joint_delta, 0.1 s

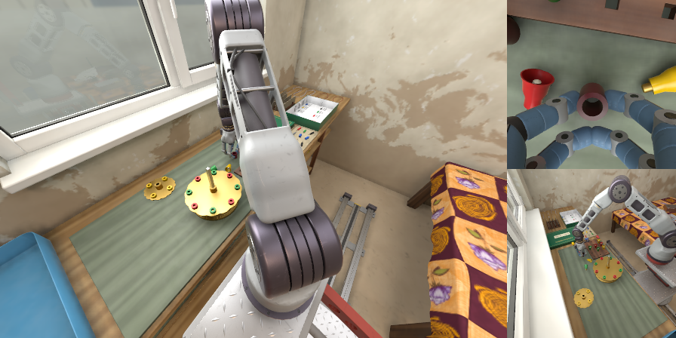R joints 36 49 94 0 37 -137, 760 -359 46, 0 0 -100, -18 98 0, 18, tips 18 -16 145, 18 18 145, -18 5 140, -18 -4 141. Torso joints 430. Base. Head -53 45. Camera 252 125 623, 43 -56 -71, -80 -60 0

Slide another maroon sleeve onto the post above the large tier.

R486446550500504504485t500538475i500449462m500464471r500536470 B500500500
